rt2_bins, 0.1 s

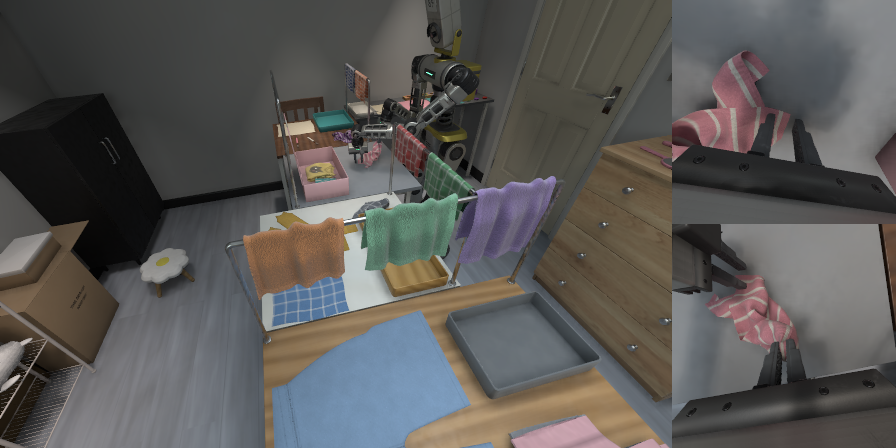R 333 -103 877, 29 0 -96, -1 -100 0, 8. L 476 -42 795, -11 -24 -96, 97 -23 -5, 26. Base. Camera 885 1452 1583, -12 -76 -64, -98 21 -6

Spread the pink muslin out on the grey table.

0 128 128 128 128 128 128 241 128 128 127 128 128 128 203 128 128 128
